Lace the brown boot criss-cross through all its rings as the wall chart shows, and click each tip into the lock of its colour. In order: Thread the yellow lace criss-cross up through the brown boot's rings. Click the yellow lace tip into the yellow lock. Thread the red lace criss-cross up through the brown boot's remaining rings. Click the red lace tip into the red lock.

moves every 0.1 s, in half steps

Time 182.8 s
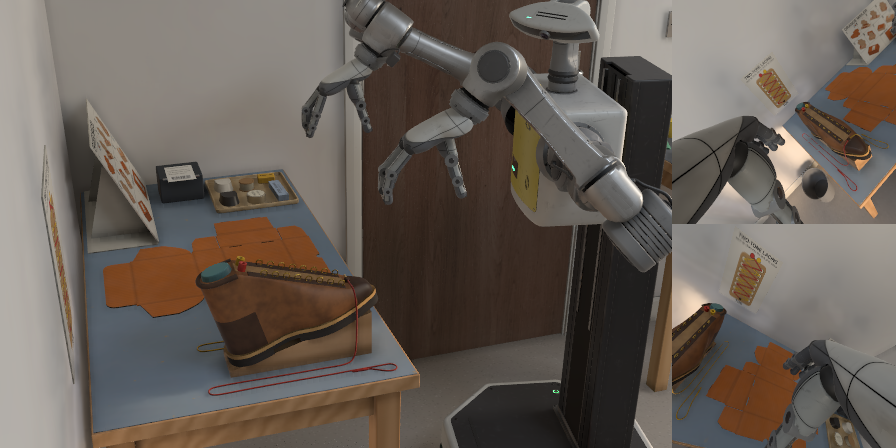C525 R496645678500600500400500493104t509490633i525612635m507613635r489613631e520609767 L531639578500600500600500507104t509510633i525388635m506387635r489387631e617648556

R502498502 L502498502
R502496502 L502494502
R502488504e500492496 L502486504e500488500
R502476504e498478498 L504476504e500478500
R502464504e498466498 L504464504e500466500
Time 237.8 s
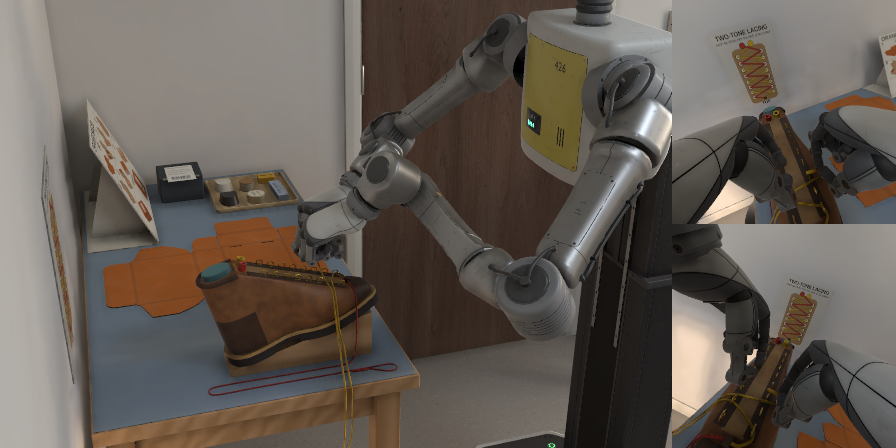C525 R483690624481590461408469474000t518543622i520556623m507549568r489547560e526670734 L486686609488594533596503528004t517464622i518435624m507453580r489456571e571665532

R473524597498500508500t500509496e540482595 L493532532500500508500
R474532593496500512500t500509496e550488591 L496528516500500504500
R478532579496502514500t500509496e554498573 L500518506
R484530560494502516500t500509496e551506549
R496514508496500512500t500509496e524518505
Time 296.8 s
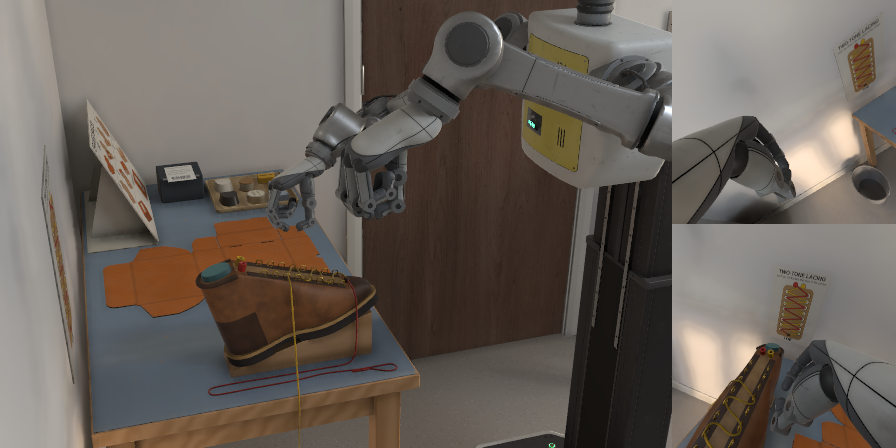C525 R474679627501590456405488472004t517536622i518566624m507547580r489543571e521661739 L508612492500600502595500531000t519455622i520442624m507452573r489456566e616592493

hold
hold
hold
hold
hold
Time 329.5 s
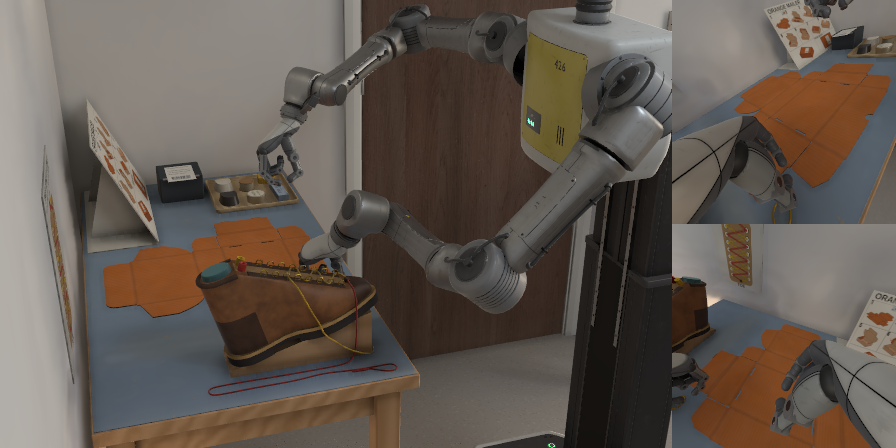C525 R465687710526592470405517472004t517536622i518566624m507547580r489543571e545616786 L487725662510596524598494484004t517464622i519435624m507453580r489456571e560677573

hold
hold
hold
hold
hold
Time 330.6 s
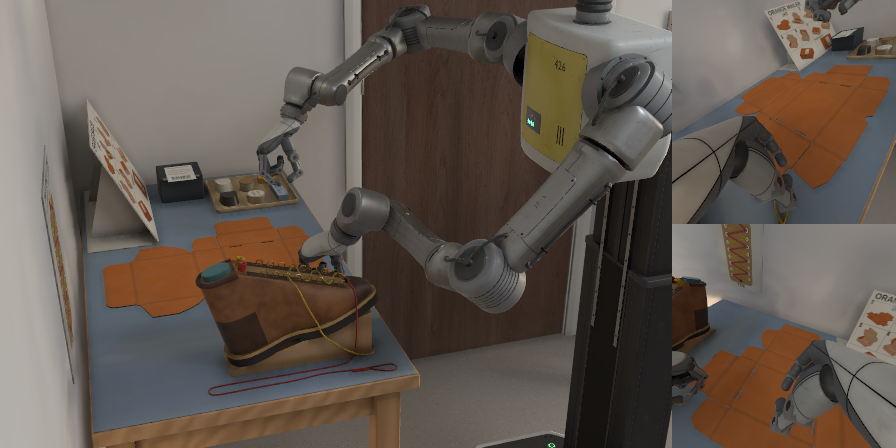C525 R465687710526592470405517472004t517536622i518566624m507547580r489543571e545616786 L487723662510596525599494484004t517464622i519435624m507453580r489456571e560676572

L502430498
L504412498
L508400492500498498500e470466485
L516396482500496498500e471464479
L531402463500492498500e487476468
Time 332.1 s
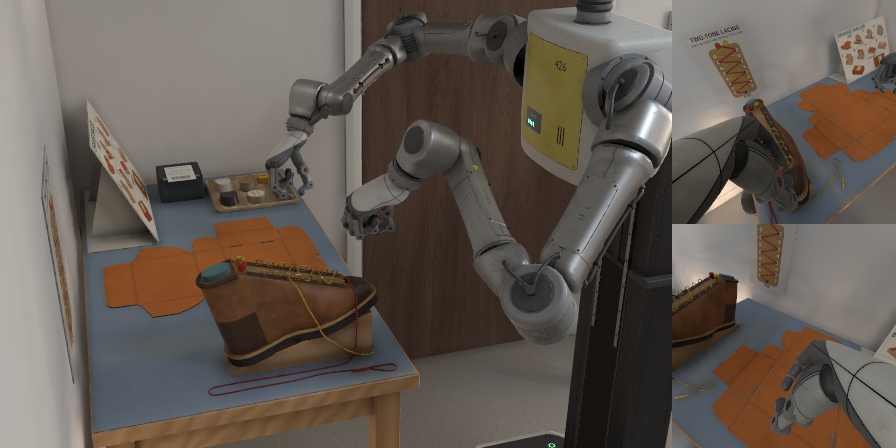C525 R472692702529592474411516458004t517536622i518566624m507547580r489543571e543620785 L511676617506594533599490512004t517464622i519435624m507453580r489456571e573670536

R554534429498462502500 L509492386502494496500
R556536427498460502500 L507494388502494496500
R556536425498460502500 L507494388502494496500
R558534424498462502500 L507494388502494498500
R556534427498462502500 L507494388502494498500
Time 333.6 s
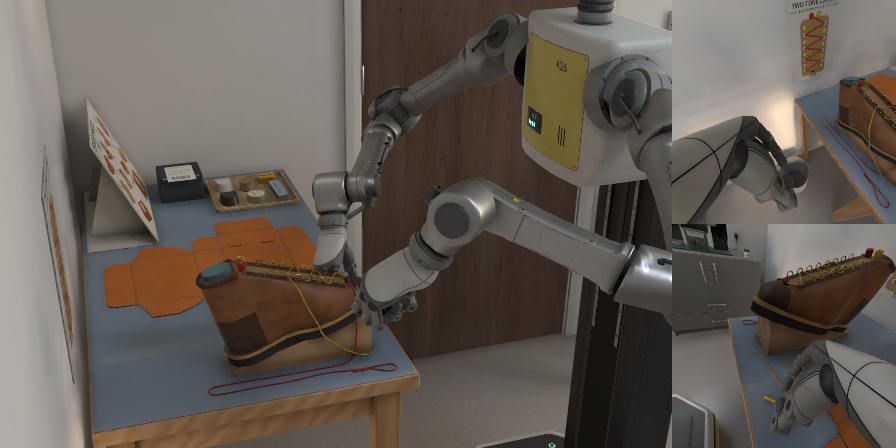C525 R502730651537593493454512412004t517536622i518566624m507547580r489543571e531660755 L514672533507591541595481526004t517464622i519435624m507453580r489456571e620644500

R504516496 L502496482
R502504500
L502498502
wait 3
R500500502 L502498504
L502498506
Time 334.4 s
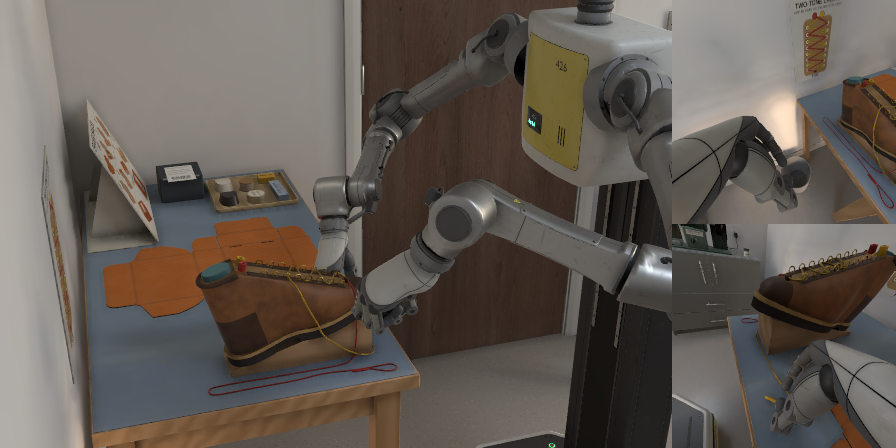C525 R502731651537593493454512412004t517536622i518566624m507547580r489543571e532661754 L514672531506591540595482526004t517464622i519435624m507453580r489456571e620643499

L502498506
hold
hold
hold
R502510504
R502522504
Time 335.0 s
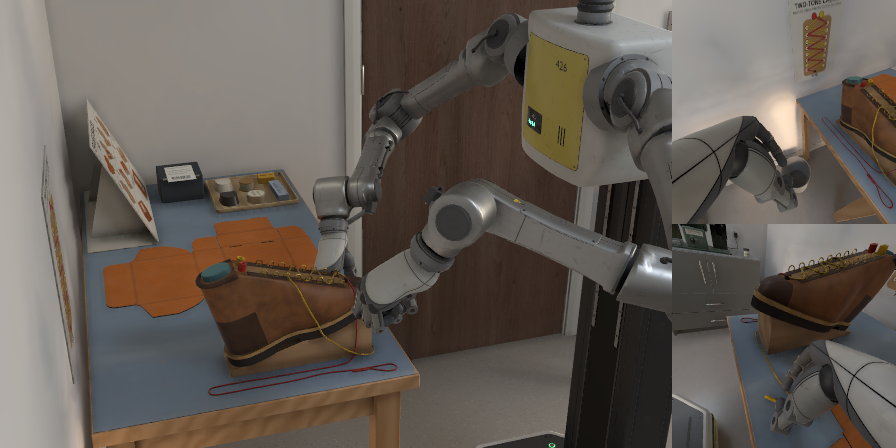C525 R502732651537593493454512412004t517536622i518566624m507547580r489543571e532662754 L514672532506591540595482526004t517464622i519435624m507453580r489456571e620644500

R504522504
R502514504
R502508504
R502506502
hold
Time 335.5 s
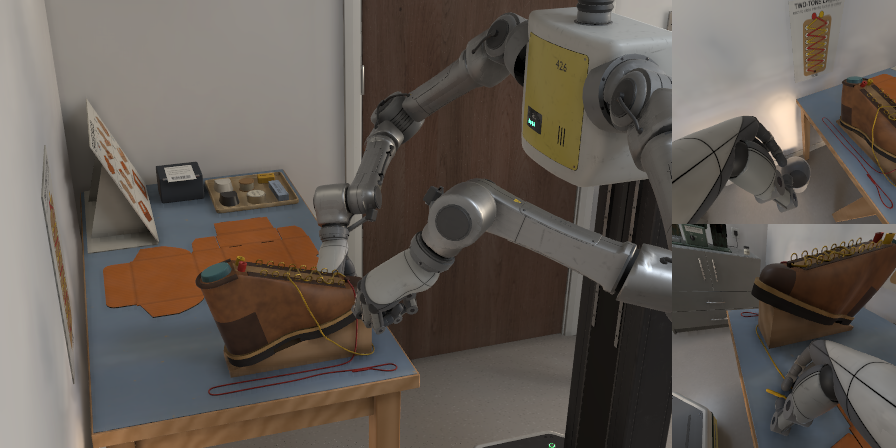C525 R502736652537593493454512412003t517536622i519565624m507547580r489543571e533663753 L514672532506591540595482526004t517464622i519435624m507453580r489456571e620644500

R502502502502502500500
R502502502
R502502502500500500500
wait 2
Rt500501500i500500501
Rt501505500i500496501
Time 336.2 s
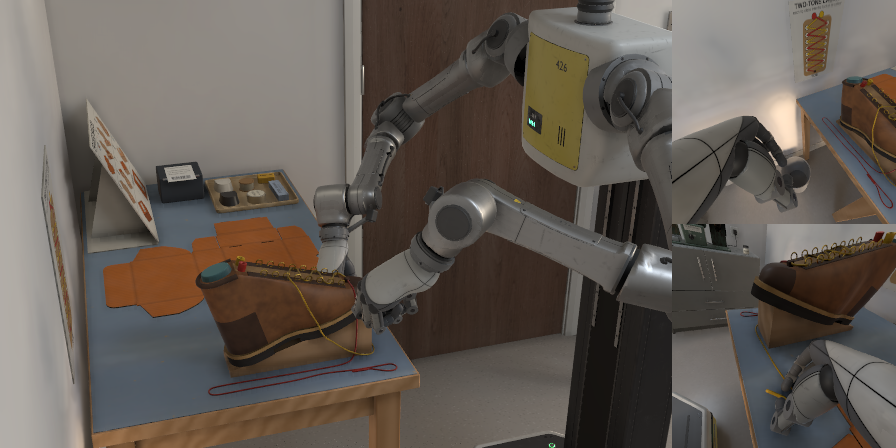C525 R502736651537593493453512412002t517537622i519564623m507547580r489543571e533663753 L514672532506591540595482526004t517464622i519435624m507453580r489456571e620644500

hold
Rt501505500i500496500
Rt501505500i501495500
Rt501505500
Rt501505500i501496500
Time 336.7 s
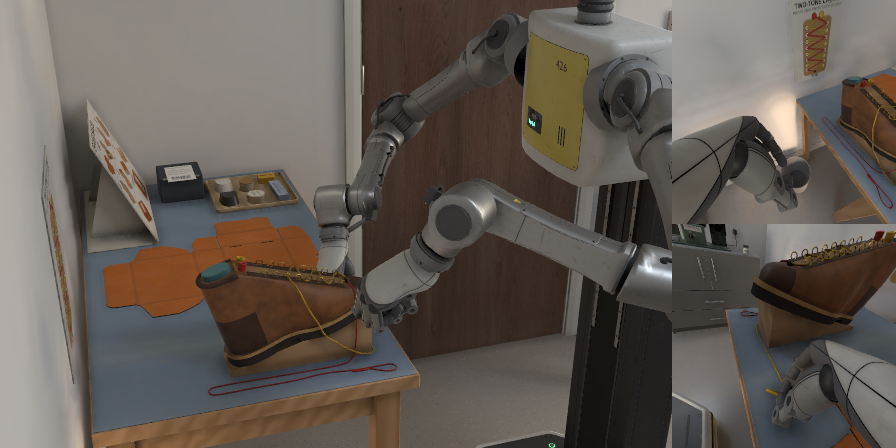C525 R502737651537593493453512412000t519544623i520558624m507547580r489543571e533663753 L514672532506591540595482526004t517464622i519435624m507453580r489456571e620644500

Rt500502499i500499499
Rt500505498i500495498m500500498r500500499
Rt501508497i501493497m500500496r500500497
Rt501508497
Rt501508497m500500497r500500497
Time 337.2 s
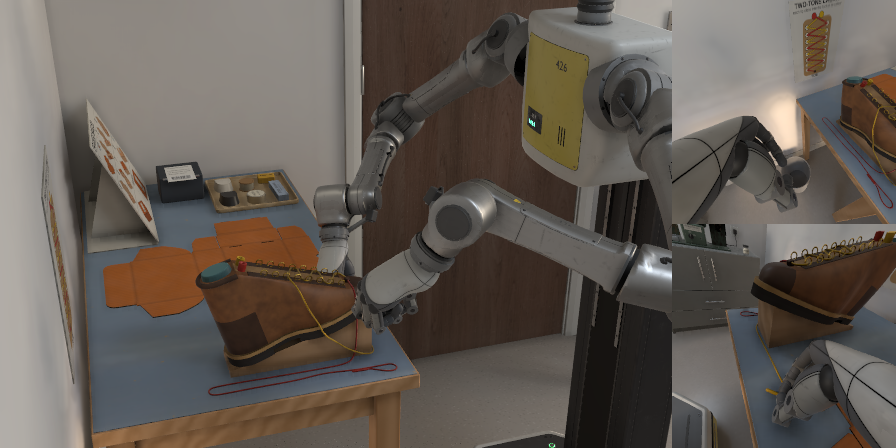C525 R502737651537593493453512412000t519544623i520557624m507547577r489544568e533663753 L514672532506591540595482526004t517464622i519435624m507453580r489456571e620644500

R502494502t501508497m500500497r500500497
R502484502
R502472502t501507497m500500497r500501497
R506462502t500505498i500496498m500500497r500501497
R510444504t500504498
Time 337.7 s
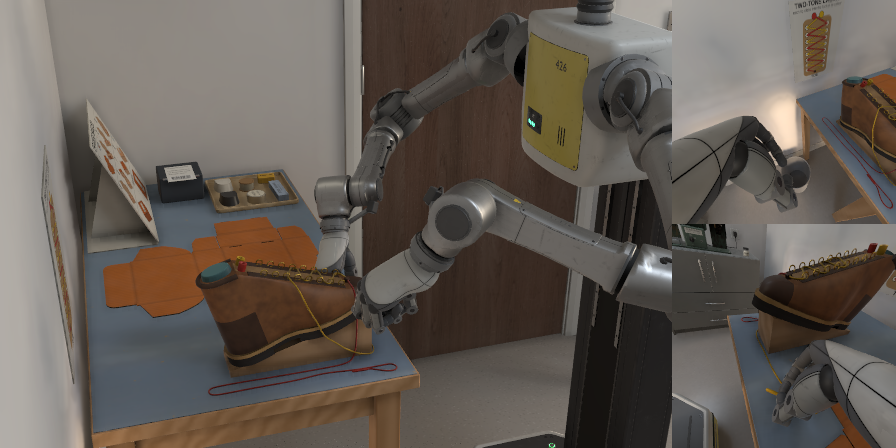C525 R503730652537593493453512413000t519544623i520558624m507547572r489545563e533661755 L514672532507591540595482526004t517464622i519435624m507453580r489456571e620644500

R512424504r500501500
R512414506t501505498
R514416506i501495498
R512436504t501506497i501494497r500500499
R508456504t501507497m500501498r500501498
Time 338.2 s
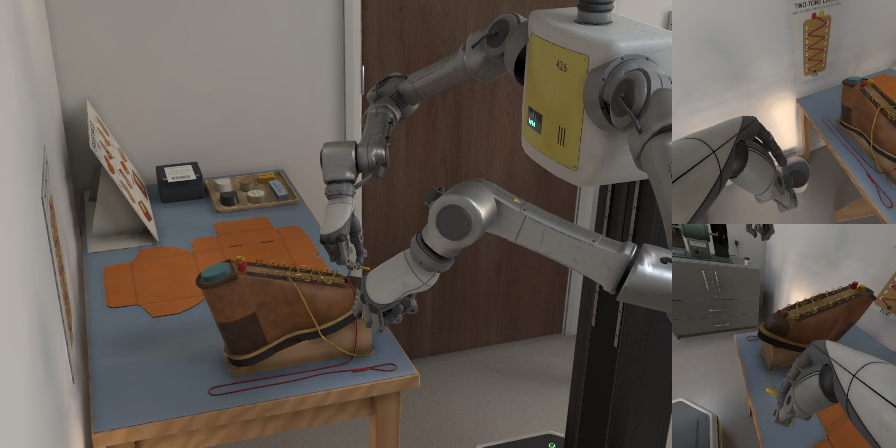C525 R506711653536593493453512413000t519544623i519557624m507547571r489545563e531653761 L514672532506591540595482526004t517464622i519435624m507453580r489456571e620644500

R504476502t501508496i501493496r500501498
Rt501506498i501495498
Rt501504498i501497498m500500501r500499500
Rt500504498m500499502r500499502
Rm500499503
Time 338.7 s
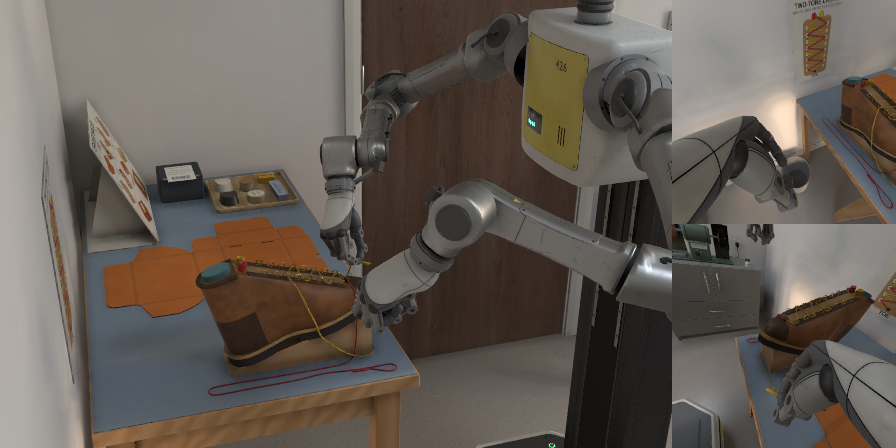C525 R506709653537593493453512412000t519544623i520558624m507548570r489545562e530651761 L514672532507591540595482526004t517464622i519435624m507453580r489456571e620644500

hold
hold
R508486490500506500500
R513470478500512500500
R521452463500516500500m500500501r500499501
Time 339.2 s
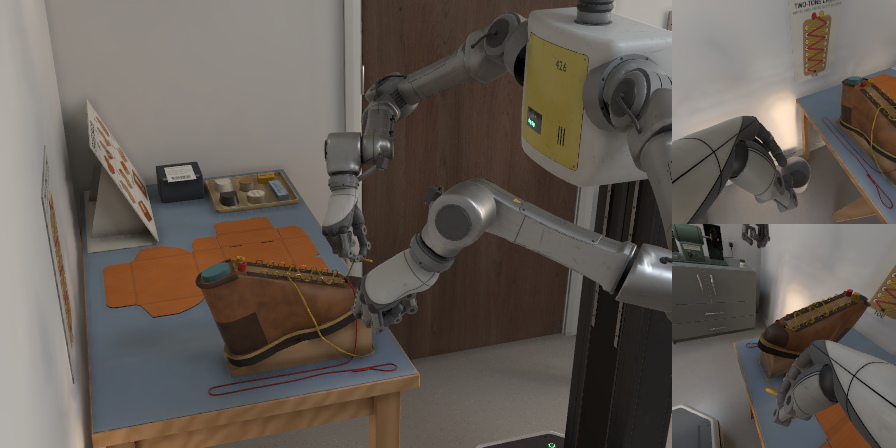C525 R507705649536593491448512415000t519544623i520558624m507547572r489545564e530653760 L514672532507591540595482526004t517464622i519435624m507453580r489456571e620644500

R527442455502520500500t500505498i500495498
R531436449502524498500t500506498m500500499
R529434447500524498500i501494498m500501498r500501499
R529436443500522500500t500507497i501493497m500501497r500501498
R528438441500520500500t500508496m500501497r500501497
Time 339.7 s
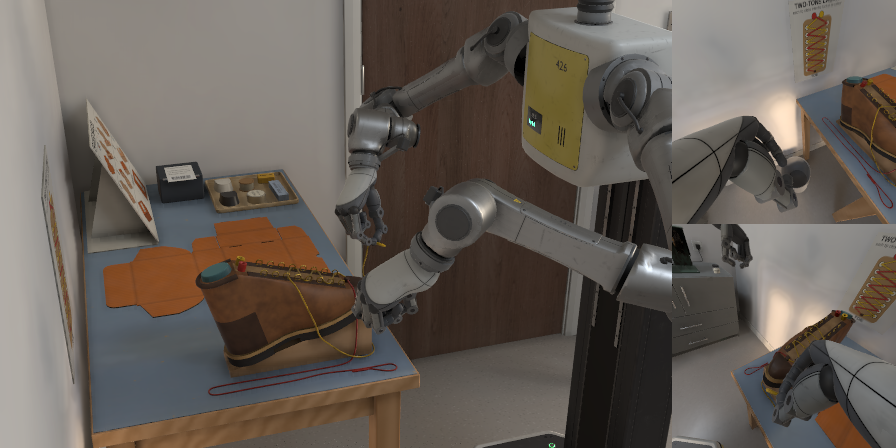C525 R514689635535593485432514428000t519544623i519557624m507548570r489545563e525658750 L514672532507591540595482526004t517464622i519435624m507453580r489456571e620644500

R526442437502516500500t501508496
R524444433502512500500t501508496m500500498r500501498
R524448429500508500500t501508496e456496409
R522452429500506500500
R520454427t500508496i501493496
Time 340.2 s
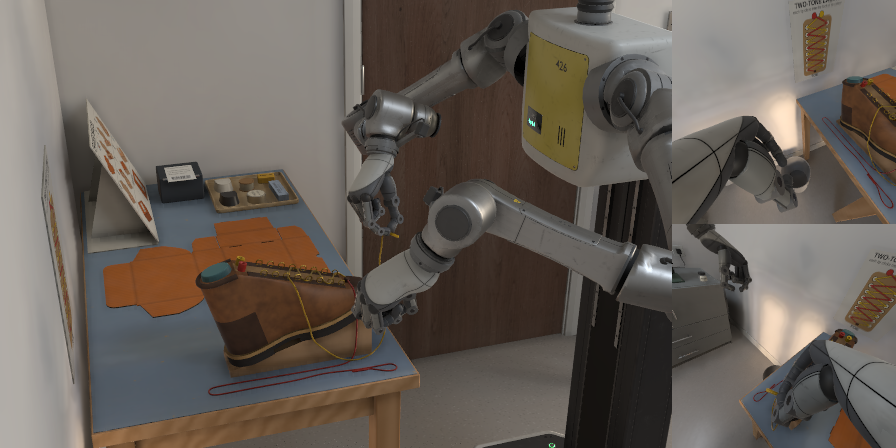C525 R520675616533593482425514435000t519544623i519557624m507548568r489546561e515659727 L514672532507591540595482526004t517464622i519435624m507453580r489456571e620644500

R518456426t500508496
R514456426t500508496
R508454426498500502500t500507497i501494497
R496452430496502502500t500505498i501496498m500500501
R482448434494504504500t500504498i501497498m500500502r500499502
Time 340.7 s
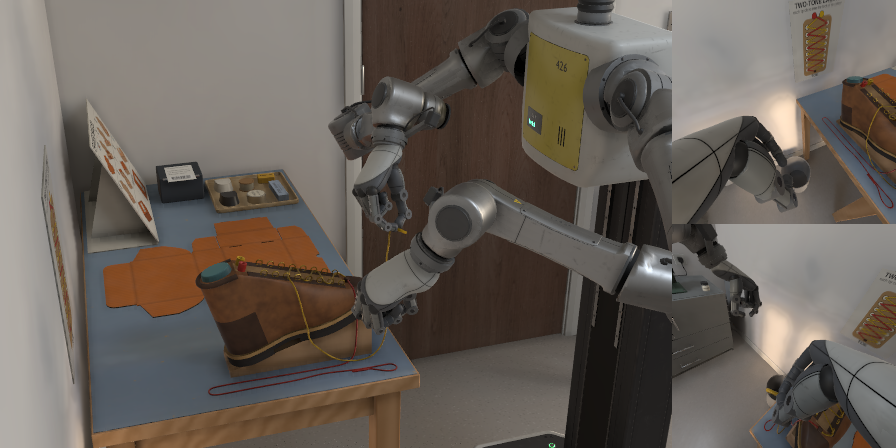C525 R521664596532593481425513435000t518544623i519557624m507548568r489546561e507654703 L514672532507591540595482526004t517464622i519435624m507453580r489456571e620644500

R466446443494504506500t500505498m500499503r500499503
R455446451494506508500t500505498i501496498m500499503
R445448461492508508500t500506498i501495498
R437450470490510510500t500506497i501494497m500501500r500500499
R431458478490512512500t500507497m500501498
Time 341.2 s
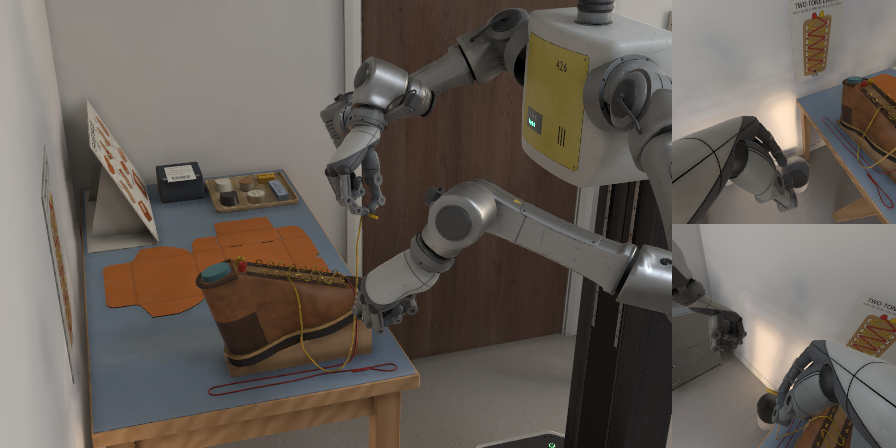C525 R506650584524594474420504440000t519544623i520558624m507548571r489545563e503644691 L514672532506591540595482526004t517464622i519435624m507453580r489456571e620644500

R426464486492516514500t500508497i501493497r500501498
R422478496492522516500t500508497m500500498r500501498e492482502
R418486506492526518500t500508496i501492496m500500498
R422498516493528520500t500508497
R426506520494528518500t500508497
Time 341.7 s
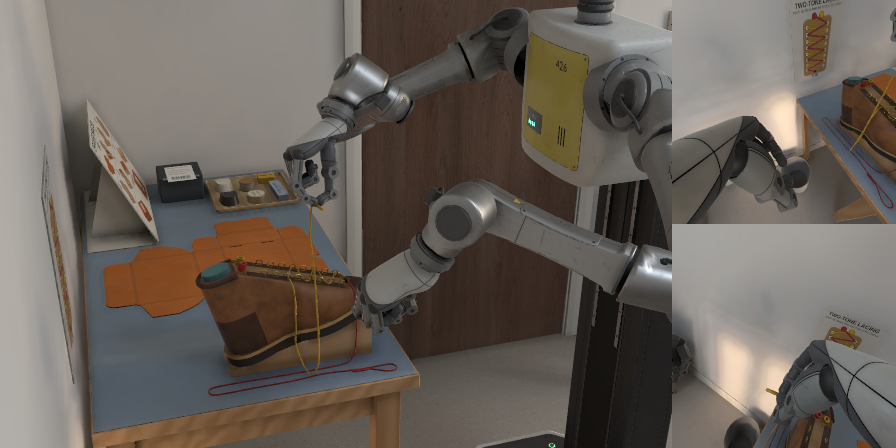C525 R487646583507594467411490456000t519544623i520557624m507548568r489546561e501640692 L514672532506591540595482526004t517464622i519435624m507453580r489456571e620644500

R434510520494526518500t500508496
R442510518494524516500t500508496
R456508515496518512500t500508496
R470504513498512508500t500508496
R486502508t500507497i501494497
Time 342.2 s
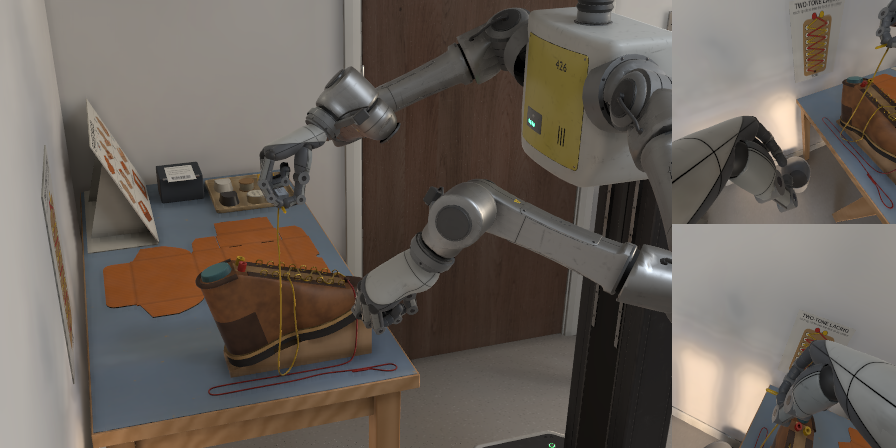C525 R471649586489593464406478473000t519544623i520557624m507548568r489546561e502643694 L514672532506591541595482526004t517464622i519435624m507453580r489456571e620644500

Rt500505498i500496498m500500501
R502498504500502502500t500504498m500500502r500499502
Rt500504498m500500503r500499503
Rt500504498m500499503r500499503
Rt500505498m499499503
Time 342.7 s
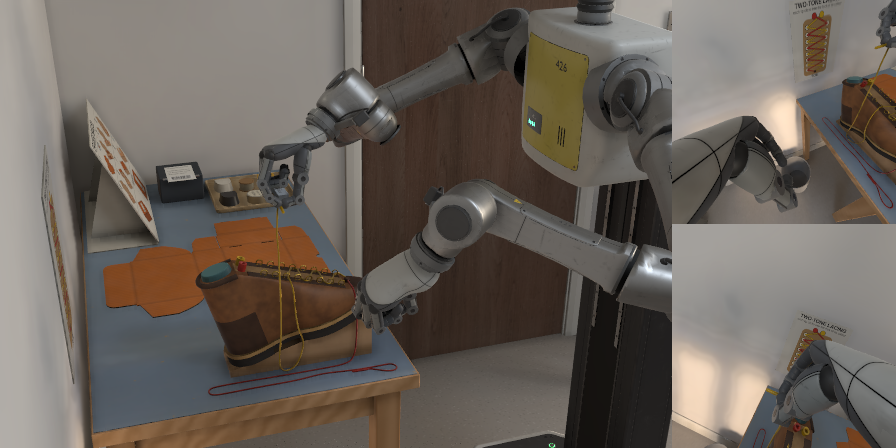C525 R471649586488593464406478474000t518544623i519557624m507547571r489545564e502643694 L514672532506591541595482526004t517464622i519435624m507453580r489456571e620644500

hold
hold
hold
hold
hold
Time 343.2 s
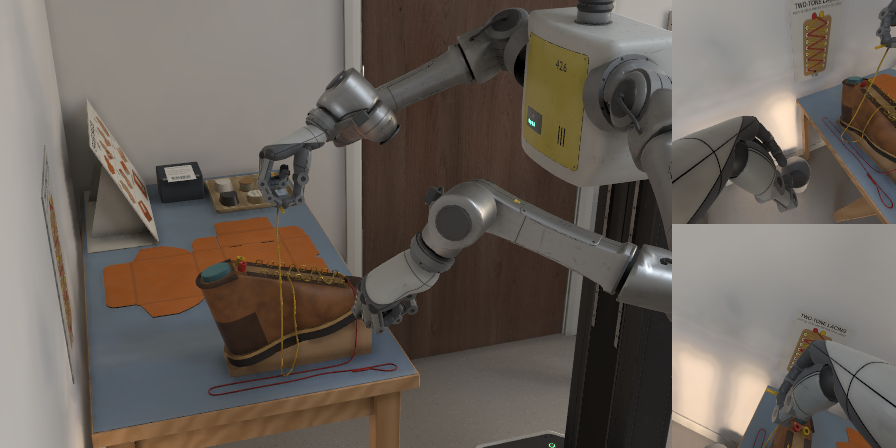C525 R471649586488593464406478474000t518544623i519557624m507547572r489545564e502643694 L514672532506591541595482526004t517464622i519435624m507453580r489456571e620644500

hold
hold
hold
Rt500505498r500500501
Rt500505498
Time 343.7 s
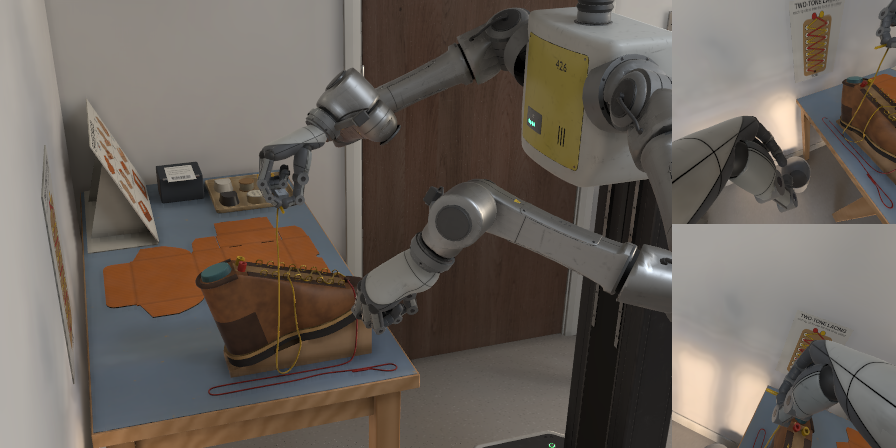C525 R471649586488593464406478474000t518544623i519557624m507547572r489545565e502643694 L514672532506591541595482526004t517464622i519435624m507453580r489456571e620644500

Rt500505498
Rt500505498
Rt500505498
Rt500505498
Rt500505498
R502510504498500500500t500505498
R500528508496498500500t500505498e506518516
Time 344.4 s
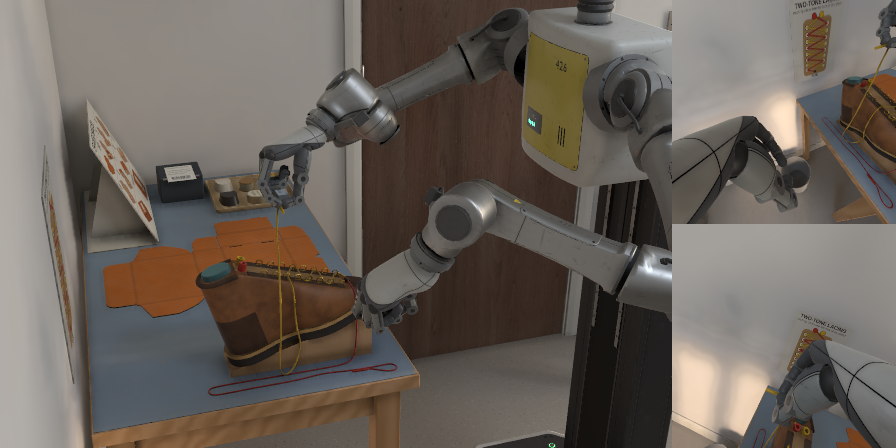C525 R471649586488592464406477474000t518544623i519557624m507547572r489545565e502644694 L514672532506591541595482526004t517464622i519435624m507453580r489456571e620644500

R498554516496496502500t500505498e513532530
R499574522494496504500t500505498e521546539
R499592524492496504500t500505498 L494498514
R499602526492494506500t500505498 L485498528498500502500
R493596540494494506500t500505498 L469498549498500504500
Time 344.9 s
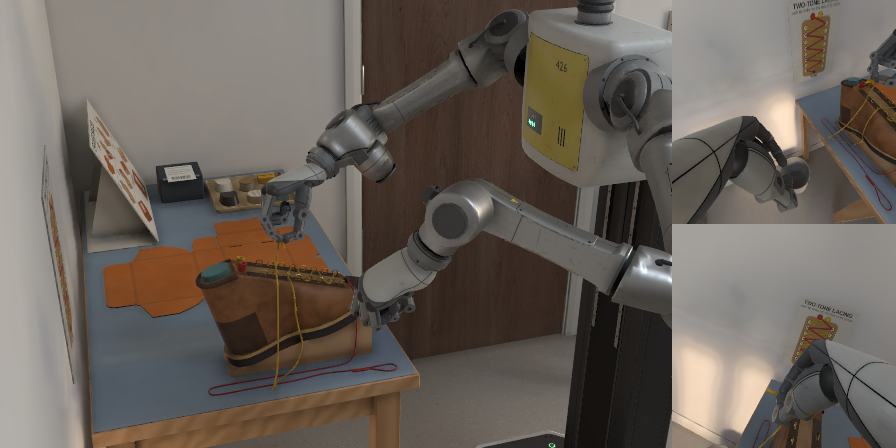C525 R471667590487590459408474472000t518544623i519557624m507547572r489545565e509657704 L513672533506591541595482526004t517464622i519435624m507453580r489456571e618645500

R486580562496496504500t499506498i501495498r500500499e532538571 L458500565498498506500
R478554583496498502500t499506497i501495497m500501499e524518585 L448500581496498508500
R473528599t499506498i501495498r500500498e518500594 L444500589496500508500
R471514605t499504498i501496498r500500499e519490596 L442500594496500510500
R471510605498500502500t499504498m500500501r500500501e522488593 L442502592498500510500
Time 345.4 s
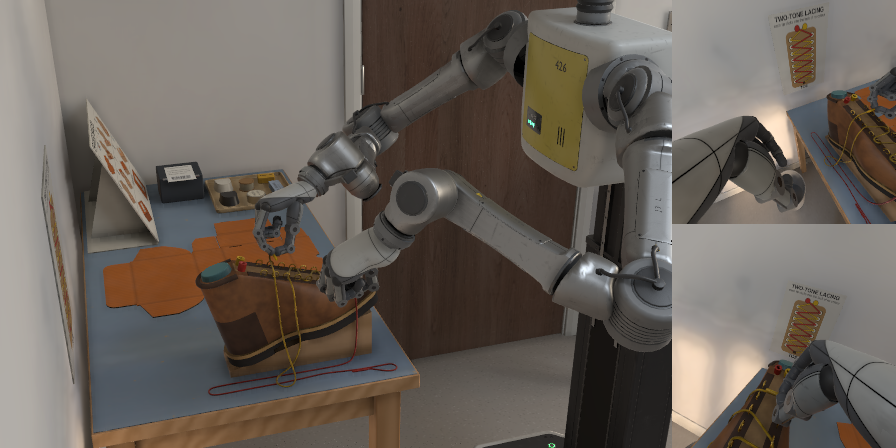C525 R464683612485589457409471470000t519544623i520557624m507548571r489545563e516661727 L499673554500593538596489527004t517464622i519435624m507453580r489456571e601654508

R473518603498500506500t499504498e530494589 L442502592498500510500
R473526601496500510500t499504498e542500585 L442500592496500508500
R473534599496500514500t499505498e552510577 L442500592496498508500
R472538595494500516500t499506498i500495498e558520565 L442500594498498510500
R489524542494500512500t499506497m500500499r500500499e537526523 L442502592498500510500
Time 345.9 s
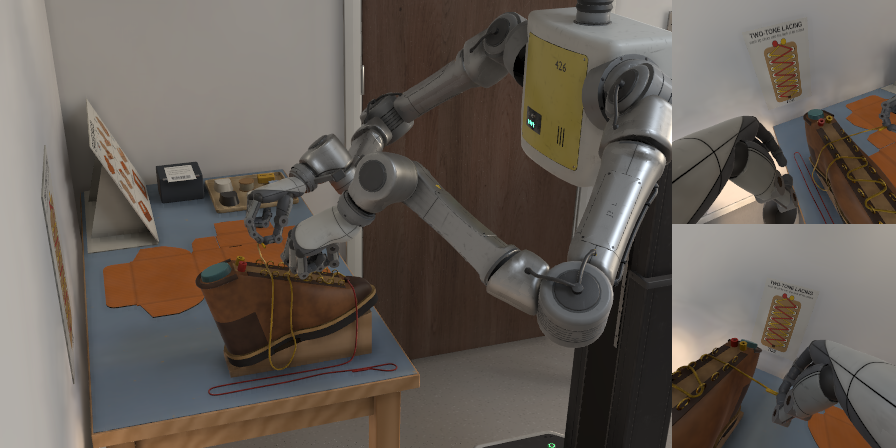C525 R457689635478586455412462471000t519544623i520557624m507547572r489545565e528662749 L484674576494593536596495528004t517464622i519435624m507453580r489456571e580661522

R509498464t499507497i501494497m500500498r500500498e501526466 L442502590496500510500
R520482417t499508496i501493496m500501497r500501497e478524433 L442504586496500510500
R522482415t499507497i501494497e474518431 L442508584498498510500
R518486435502500502500t499506497i501495497e481512444 L452520573
R515490456500500502500t499506498e487508458 L470540559498500504500
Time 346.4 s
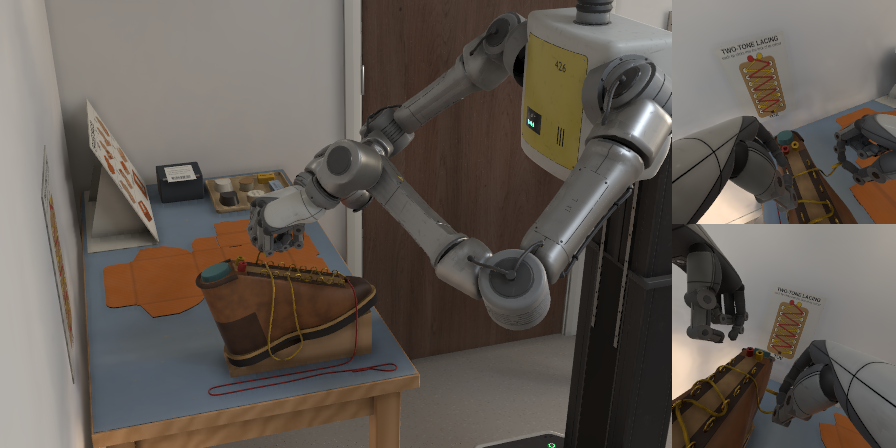C525 R459689624474585453414458472000t519544623i519557624m507548569r489546562e526667737 L467676601487593533596503528004t517464622i519435624m507453580r489456571e563664540

R511496470t499504498i501496498m500499502r500499502 L485548538498500504500
R511498474t499504498m500499503 L493542520
R508498482t499504498r500499502 L498526506
Rt499505498m500500502
R502498498t499505498r500500501
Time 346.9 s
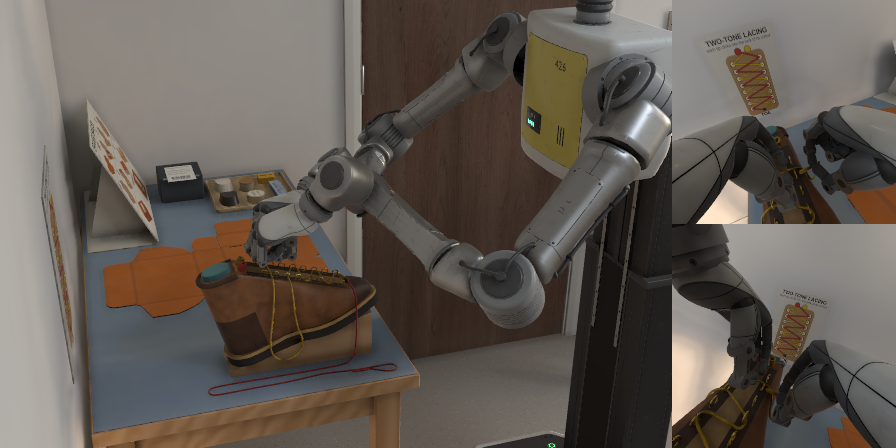C525 R461688618474584453414458472000t518544623i520557624m507547572r489545564e525669732 L464685607485593533596505528004t517464622i519435624m507453580r489456571e563668545

Rt499505498
Rt499505498
Rt499505498
Rt499505498
Rt499505498 L502498498
Rt499505498
Rt499505498 L504498498
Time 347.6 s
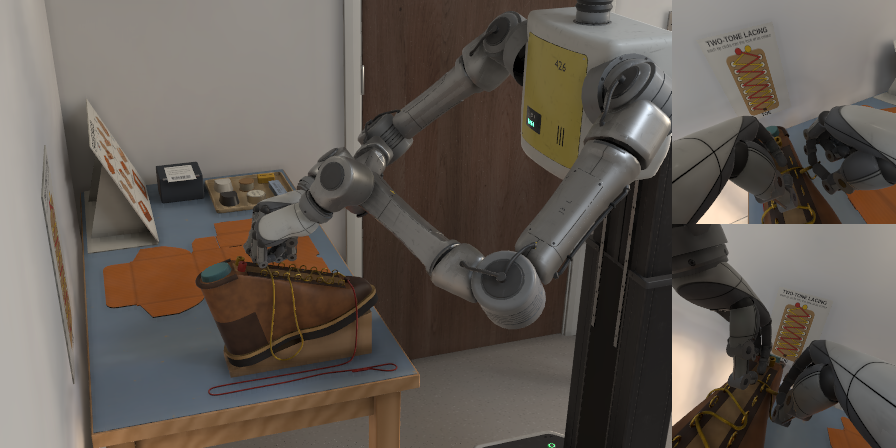C525 R461688618474584453414458472000t519544623i520557624m507547573r489545564e525669732 L464685607485593533596505528004t517464622i519435624m507453580r489456571e563668545

Rt499505498
Rt499505498
Rt499505498 L502494498
Rt499505498 L504482494
Rt499505498 L508468486
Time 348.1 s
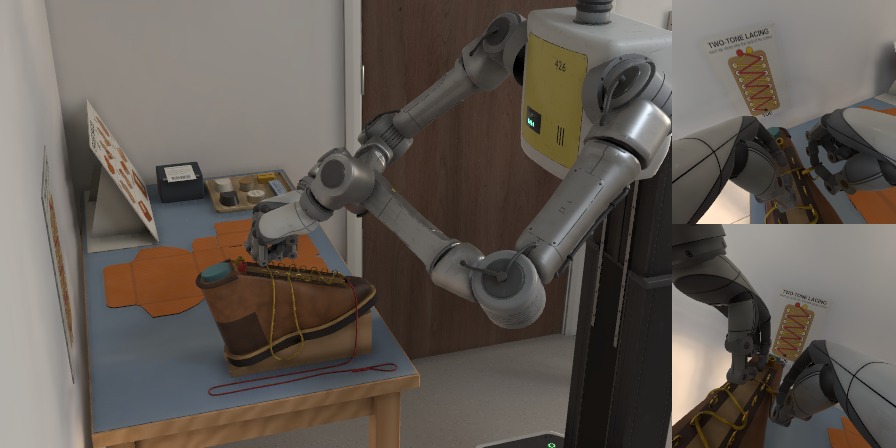C525 R461688618474584453414458472000t519544623i520557624m507547573r489545564e525669732 L465683606485593533596505528004t517464622i519435624m507453580r489456571e563667545

Rt499505498 L513460470
R504494500t499505498 L519460451
R508480502t499505498 L526472431
R512462504t499505498 L528484415e540484439
R518442502t499505498 L530492409e546484437
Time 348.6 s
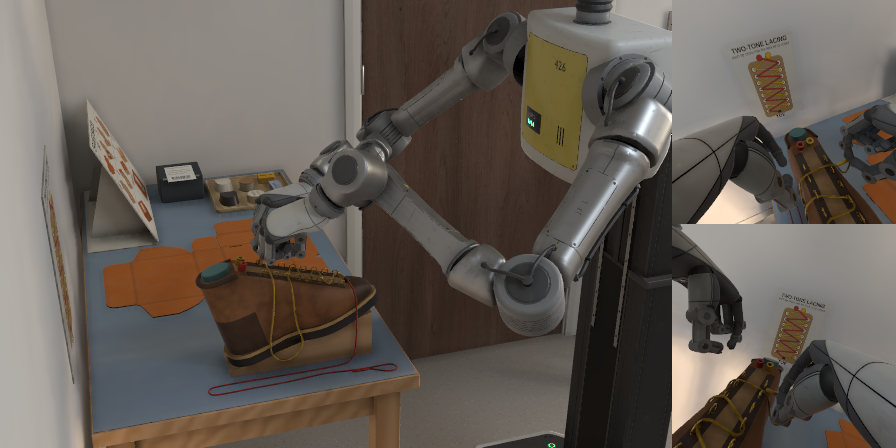C525 R462683619474584453414458472000t519544623i520557624m507547573r489545564e524668733 L470676589485593533596506528004t517464622i519435624m507453580r489456571e569664534

R522428493502502500500t499505498 L528492413e547484443
R525422469t499505498 L524492425
R529426447t499506498 L520494439
R530432431t499506497i501495497m500500499r500500499e458476429 L515496456
R528436427t499504498i500496498e460474421 L511496470
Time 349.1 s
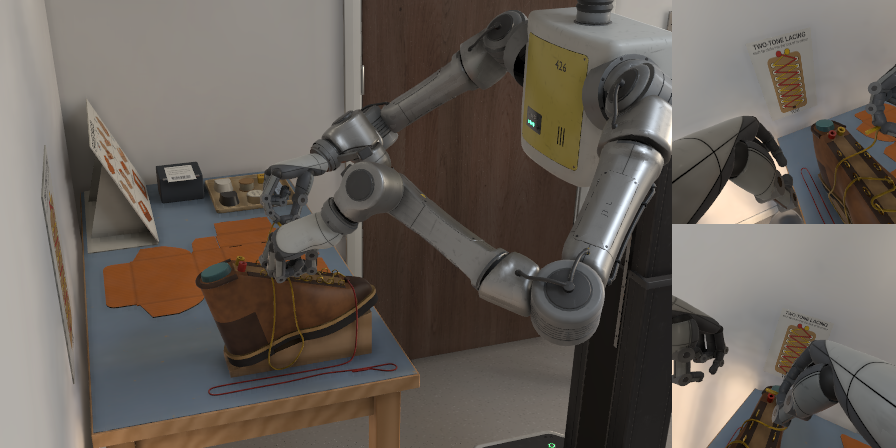C525 R469665607474585454413458473000t519544623i520557624m507547572r489545564e515661724 L475675573485593533596505528004t517464622i519435624m507453580r489456571e579661522

R528444423500500498500t499505498e466478413
R528464425502500496500t499504498e476484417 L504498498
R521514445504500490500t499505498m500500501r500500501
R511560470504500486500t499505498
R504576490504500486500t499505498i501496498
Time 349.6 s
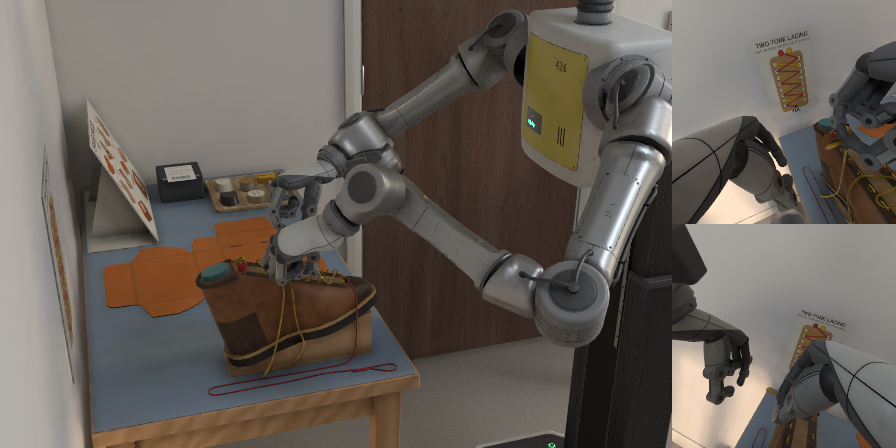C525 R473665593480587456411465472000t519544623i519557624m507547572r489545564e512660706 L475675571485593533596505528004t517464622i519435624m507453580r489456571e581660521

R502568500502500490500t499506498i501495498e516522504
R500548504502500494500t499506497m500501499r500500499
R502532504500500496500t499504498i501496498
R502514502500500496500t499504498m500500501
Rt499504498r500500501
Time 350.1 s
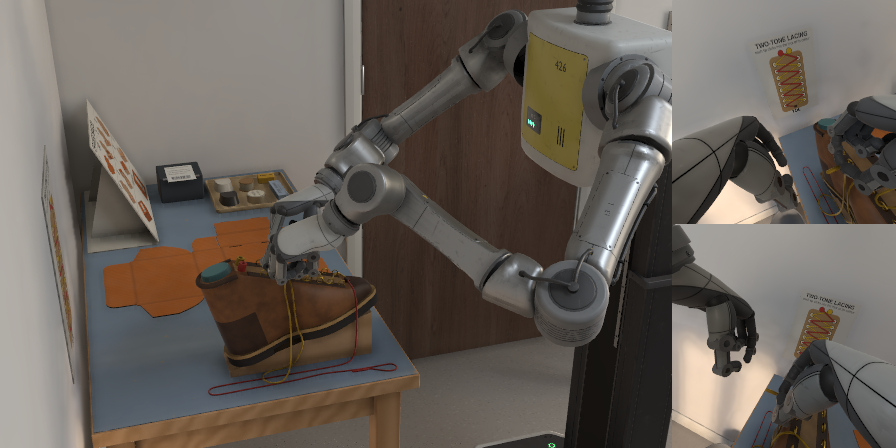C525 R474677592486589457409471471000t519544623i520557624m507548572r489545564e515664707 L475675571485593533596505528004t517464622i519435624m507453580r489456571e581660521

Rt499505498
Rt499505498
Rt499505498
Rt499505498
Rt499505498 L500498504
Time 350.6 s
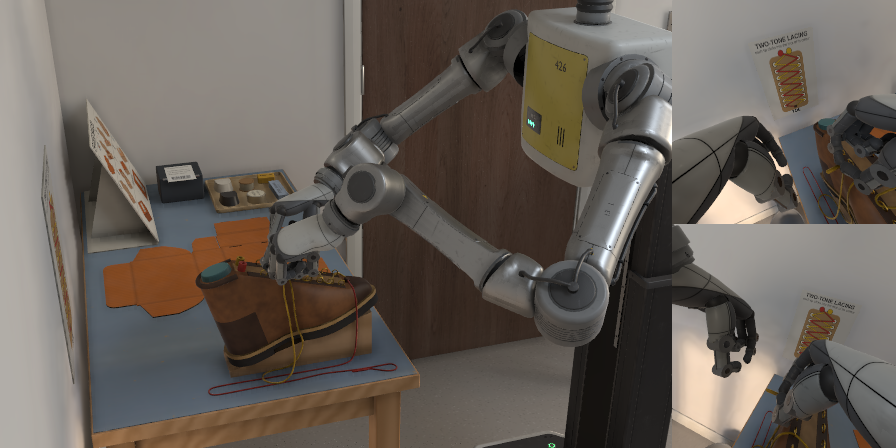C525 R474677592486589457409471471000t519544623i520557624m507547573r489545565e514664707 L475675571485593533596505528004t517464622i519435624m507453580r489456571e581660521

Rt499505498
Rt499505498
Rt499505498
Rt499505498
Rt499505498
